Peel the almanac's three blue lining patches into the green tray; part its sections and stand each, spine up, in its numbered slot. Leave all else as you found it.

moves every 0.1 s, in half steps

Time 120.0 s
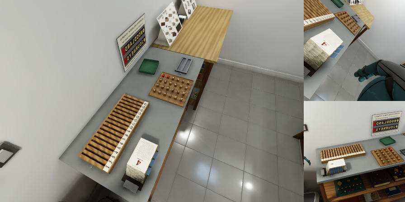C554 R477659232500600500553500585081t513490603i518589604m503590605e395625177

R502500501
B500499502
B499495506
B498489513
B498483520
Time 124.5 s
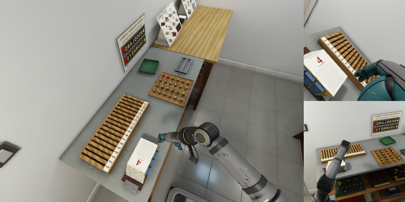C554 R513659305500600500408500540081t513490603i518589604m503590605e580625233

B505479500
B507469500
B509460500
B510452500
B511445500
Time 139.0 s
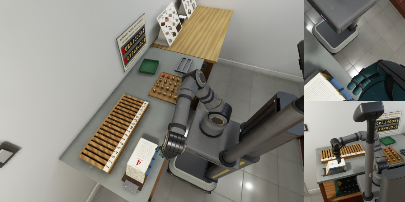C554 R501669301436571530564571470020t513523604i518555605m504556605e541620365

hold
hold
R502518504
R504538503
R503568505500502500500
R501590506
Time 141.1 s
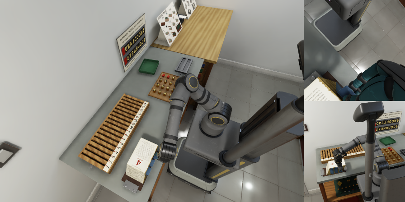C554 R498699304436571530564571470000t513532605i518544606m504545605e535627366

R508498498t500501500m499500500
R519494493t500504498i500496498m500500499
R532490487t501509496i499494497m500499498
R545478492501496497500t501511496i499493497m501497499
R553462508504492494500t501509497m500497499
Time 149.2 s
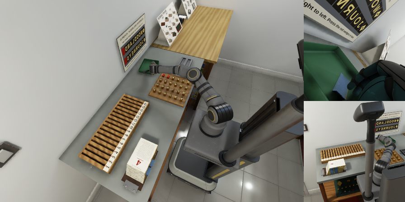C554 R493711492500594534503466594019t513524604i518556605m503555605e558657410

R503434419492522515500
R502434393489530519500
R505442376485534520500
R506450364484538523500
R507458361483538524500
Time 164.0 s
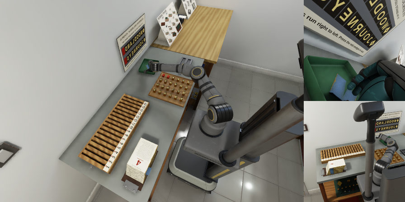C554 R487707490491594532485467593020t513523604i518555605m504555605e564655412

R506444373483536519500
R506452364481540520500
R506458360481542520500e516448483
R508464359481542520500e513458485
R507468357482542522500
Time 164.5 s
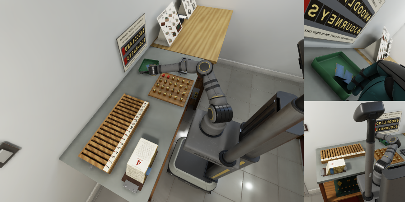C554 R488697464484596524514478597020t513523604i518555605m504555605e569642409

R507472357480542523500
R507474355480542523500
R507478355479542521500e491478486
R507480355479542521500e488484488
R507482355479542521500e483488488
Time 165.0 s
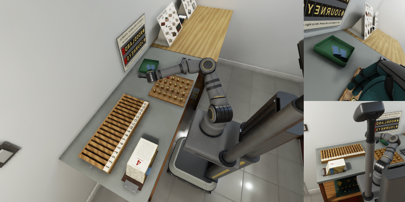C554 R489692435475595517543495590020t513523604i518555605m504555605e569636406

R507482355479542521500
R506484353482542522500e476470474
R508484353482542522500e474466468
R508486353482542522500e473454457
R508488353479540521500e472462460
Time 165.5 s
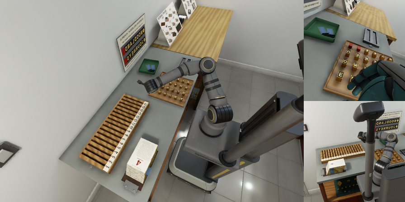C554 R490688406464592515566514574020t513523604i518555605m504555605e565631401

R506490353479540521500
R505490352479540521500
R505492352479542521500
R507492351479540521500
R507494351479540521500
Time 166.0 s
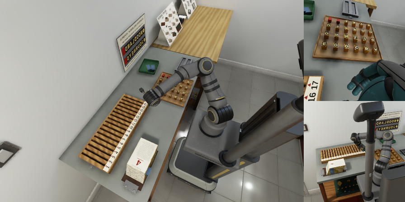C554 R491686377455588514580533551020t513523604i518555605m504555605e559626394

R507494351480540523500e457494465
R507494351480540523500
R508494353481540520500
R506496353481538520500
R506498353481538520500
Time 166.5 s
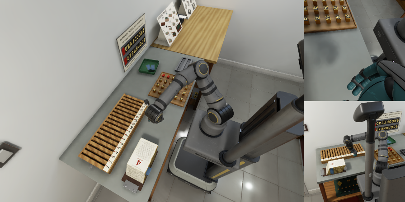C554 R492685348446582518583550523020t513523604i518555605m504555605e550624385

R505498352481536520500
R507500351481536520500e456494430
R507500351481536520500e456498426
R508502353483536519500e458500420
R506502353483534519500e462502414
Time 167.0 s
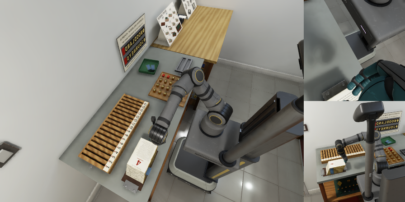C554 R493685318440577523578562496020t513523604i518555605m504555605e541622371

R507504355484532518500e463506407
R505506356484530518500
R506508369485526516500
R505508385488522512500
R505508412491516509500
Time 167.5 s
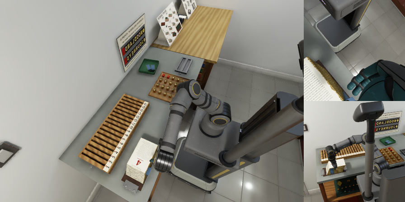C554 R494686290437572529568569475020t513523604i518555605m504555605e535624353

R503506437494510507500
R501504464495506504500
hold
hold
R500498500
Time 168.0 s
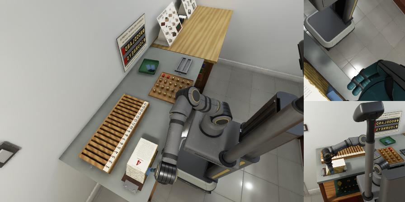C554 R494687282436571530564570469020t513523604i518555605m504555605e533626346

hold
hold
R495518504
R490538507
R481552511
R474552515
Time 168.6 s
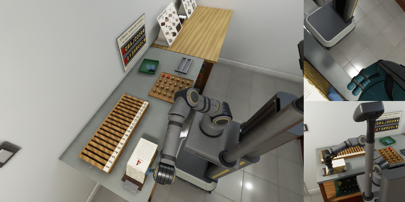C554 R492693282436571530564571470020t513523604i518555605m504555605e532627346

R475542516
R476530516t500503500i500497500m500498500
R485518510t500505500i500495500m500495500
R490510507i500495500
Rt500504500i500494500m500495500
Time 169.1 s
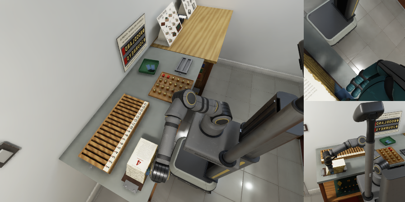C554 R489698284436571530564570469011t513527604i518551606m504551605e530630347

Rt500504500i500494500m500495500
Rt500504500i500494500m500495500
Rt500504500i500494500m500495500
Rt500504500i500495500m500495500
Rt500504500
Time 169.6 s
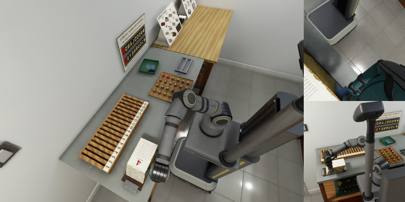C554 R489699285436571530564570469000t513532605i518543606m504544606e530630347

Rt500501500m499500500
Rt500505498i500495498m500499499
R500498504t501509496i499493497m500498498
Rt501511496i499492497m500497498
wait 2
R506498499i499492497
R514496496
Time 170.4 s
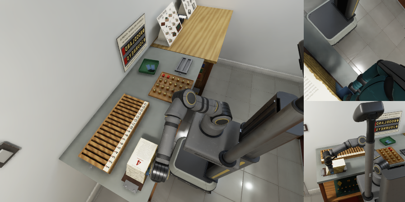C554 R489699285436571530564570469000t513533604i518542606m503543605e530630347

R526492490
R539484488502498499500
R550472503505492497500
R556460524508484494500e521474525
R562452561515472489500e529464552
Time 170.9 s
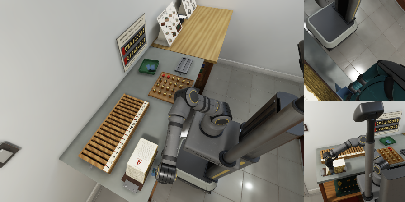C554 R496695284436571529566571473000t513533604i517542605m503543605e532627347

R567450594521460483500e537460573
R564454620526452481500e546460587
R558460636530446479500e551466593
R548468643530444479500e551478598
R540474649532444478500e552488601
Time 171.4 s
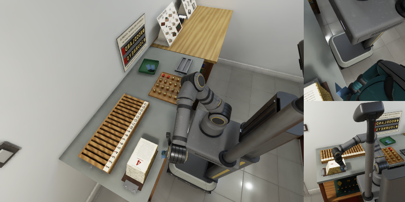C554 R508686305436574520577564507000t513533604i517542605m503543605e541620364

R532480651531444476500e552500604
R525484654531446476500e552512604
R516486656529446477500e556522604
R510488657530446479500e570518597
R506490657530446479500e594504582
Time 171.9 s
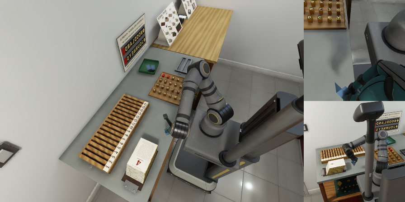C554 R513683335441580512574547548000t513533604i517542605m503543605e552622385

R501492657530448479500e607498567
R499494656530450479500e616496553
R494496656528450480500e617500542
R490498655528450480500e616506535
R485498655528450480500e606518536
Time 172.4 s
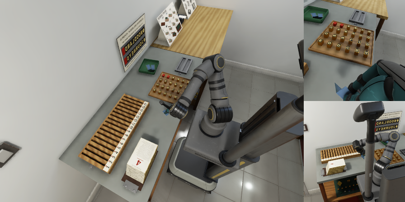C554 R513682365449586508556526578000t513533604i517542605m503543605e574622397

R483500654528450480500e596530534
R481500655526450481500e589538533
R478502654527452483500
R476504655527452483500
R475506653527452483500
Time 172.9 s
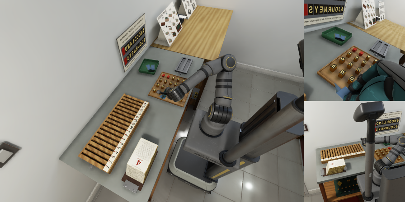C554 R509683395458590508529505596000t513533604i517542605m503543605e592628402

R474506654525452484500
R471506653525454484500
R471508653525454484500
R468510652525456484500
R469512654525456484500e512532516
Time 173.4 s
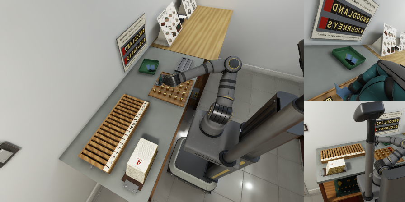C554 R504684425466593511497487599000t513533604i517542605m503543605e600633404

R468516652524456486500
R468518652524456486500
R467520651524458486500
R467522649524458484500e472542529
R465526650522460485500e462548531
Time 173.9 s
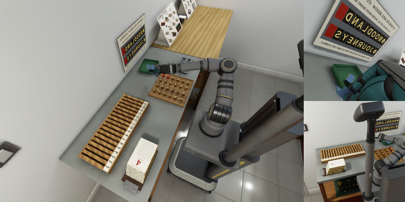C554 R497688454472595517466474590000t513533604i517542605m503543605e598639408

R465532650522460485500e451554532
R464538648521464488500e439560531
R466542642521466488500e430568529
R469544630518470491500e425570524
R472544613514476493500e424568516
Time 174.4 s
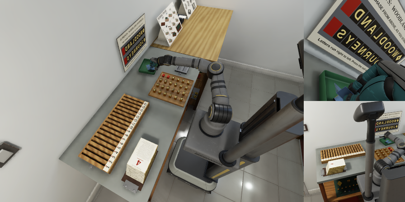C554 R491695483476595522442468575000t513533604i517542605m503543605e586651414

R478542588511484495500e430564511
R483536563509490496500
R490526540
hold
hold
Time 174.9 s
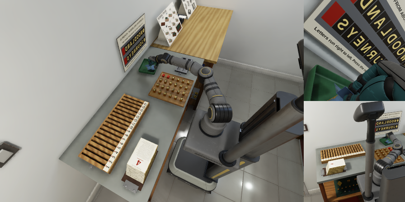C554 R488701495477594525436466569000t513533604i517542605m503543605e576661415

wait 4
R499500498
hold
hold
R499500498
hold
hold
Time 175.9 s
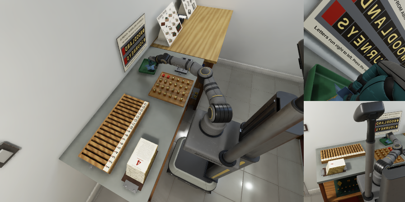C554 R487701495477594525436466569000t513533604i517542605m503543605e576661415

hold
R508520494
R515540486
R517554485500498500500
R515554486
R510548489
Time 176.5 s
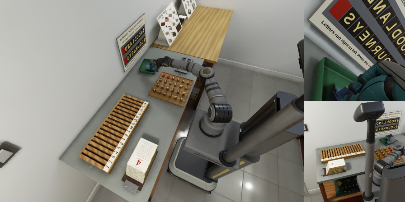C554 R490708493476594525436466568000t513533604i517542605m503543605e579662416

R509542491
R507532492
R506524493t501508497i500494498m500499500
R503514496t500503499i500498499
Rt500499500i500501500m500501500
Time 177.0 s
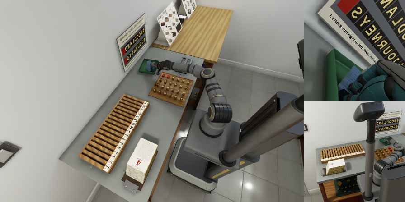C554 R491715492476594525435466568000t513532604i518542605m503544605e581664416

Rt500499500
Rt500499500i500504501m500502500
Rt501499500i500507502m500503500
Rt501496499i500511500m500506500
Rt501491499i500515500m500510500
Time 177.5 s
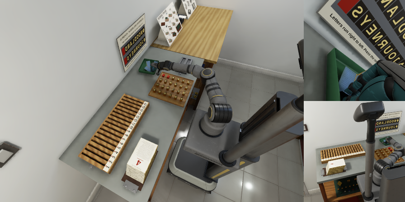C554 R491715492476594525435466568005t513529604i517545606m503547605e581664416

Rt500492500i500514500
Rt500493500i500507499
Rt500496500
Rt500497500i500499499
Ri500499500
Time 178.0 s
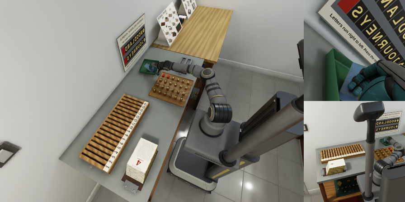C554 R491715492476594525435466568022t513521604i517556605m503555605e581664416

hold
Rt499499501
Rt500501500
Rt500502500
Rt500503500
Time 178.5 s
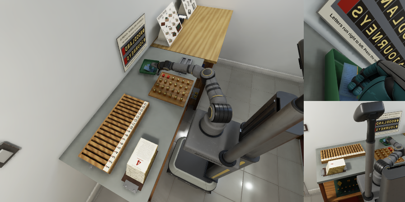C554 R491715492476594525435466568023t513520604i517555605m503556605e581664416

Rt500501500
Rt500505499i500498499m500498499
R503492496t500502500i501500500m500499500
R509480491t500501500m500501500
R510460480498506501500t500498501i500502501
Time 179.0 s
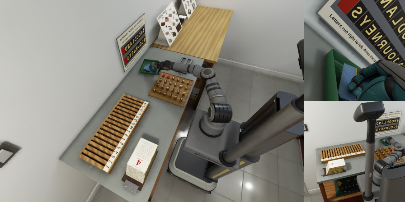C554 R492714492476594525435466568018t513524604i518555605m503555605e582663416

R504440467495512504500t500498500
R496426444489526510500e531452492
R491418420483540515500e531450490
R489422397479554521500e528454489
R488430382474562525500
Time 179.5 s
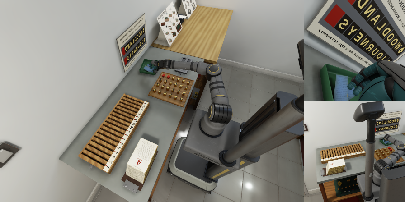C554 R491701480474594522452468581022t513522604i518556605m503556605e588654415

R487442371473568526500
R486452367471570527500e482462491
R486460363471572527500e465470492
R485466361471572527500e453478494
R485472357471572527500e441482493
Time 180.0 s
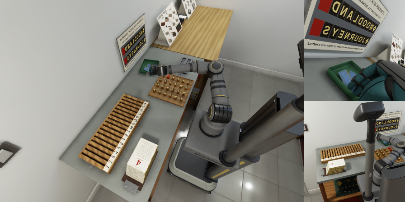C554 R488691454466592518501481598022t513522604i518556605m503556605e585647413

R485478357468572526500e432486492
R484482355468572526500e424492489
R484484355468570526500e419486483
R484486355470570525500e418464468
R484488355470570525500e420444454
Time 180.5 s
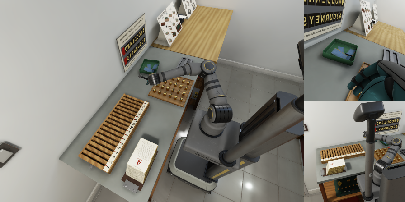C554 R485687426457588519548505587022t513522604i518556605m503556605e571643410

R484488355470570525500e423432441
R483490353470570525500e431430433
R485492352470568525500e437432428
R485494352470568525500e441446431
R484494355470568525500
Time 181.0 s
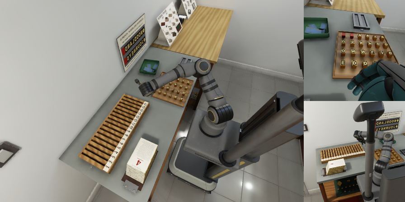C554 R482684397451584524579531553022t513522604i518556605m503556605e557630398

R484496355468568526500
R482496356470566525500
R484496355470564525500
R484498355472564524500
R484498355472562524500
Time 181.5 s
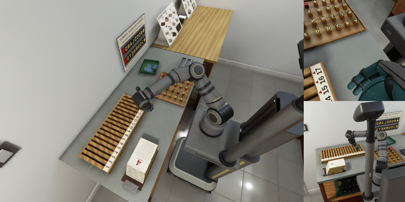C554 R479684368449580531585552506022t513522604i518556605m503556605e547629389

R484500355472562524500e454508455
R482500356474562524500e458508454
R484500364475558523500e461508454
R486500376476552520500
R490500399481542516500
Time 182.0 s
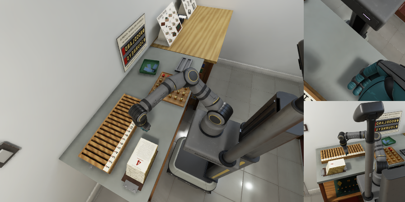C554 R475684340451578539570562464022t513522604i518556605m503556605e538630379

R493500424485532511500
R494500450491520509500
hold
hold
hold
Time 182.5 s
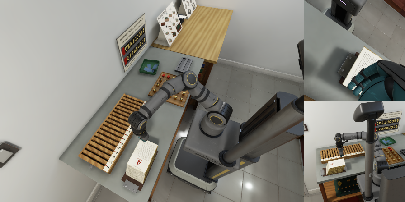C554 R474684329452578541560563450022t513522604i518556605m503556605e536630375

hold
hold
hold
hold
R502498504
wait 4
B500505500
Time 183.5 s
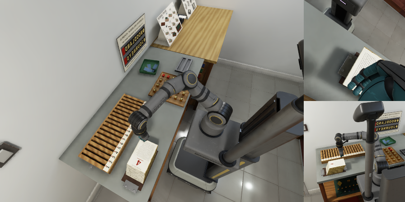C554 R474684330452578541560563450022t513522604i518556605m503556605e536629375

B499516500
B497530501
B496537501
B497533500
R501500502 B499518500
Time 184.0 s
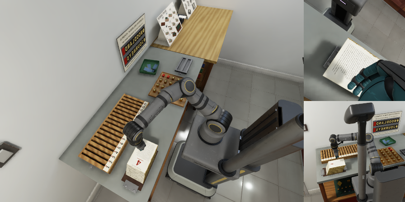C554 R469684316452578541560563451022t513522604i518556605m503556605e532629362

hold
hold
hold
hold
hold
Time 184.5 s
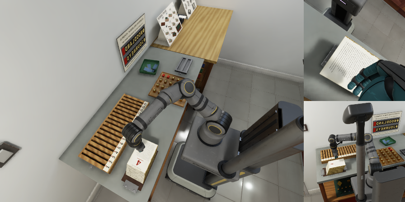C554 R469684316452578541560563450022t513522604i518556605m503556605e531629361

hold
R515500504501490502500
R532500507499478503500
R556500511500462504500
R573500514499450507500
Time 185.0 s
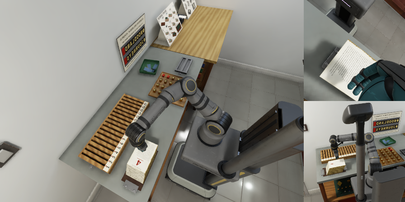C554 R473684316447577536563564456022t513522604i518556605m503556605e534628364

R585502515500440509500
R589506515500436509500
R589508515500436509500e565510571
R586512517499436507500
R583518516499436507500
